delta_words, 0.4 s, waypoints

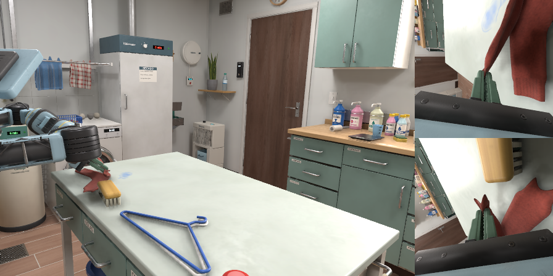R -398 363 1132, 66 65 38, -56 76 -32, 3. L -510 361 1333, 66 64 39, -55 77 -31, 3. Base. Camera 1300, 1 20 98, 100 -3 0

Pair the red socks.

R left 16 down 14 near 10 tipaway 0 close 1 L left 17 down 15 near 10 close 1 B500500500
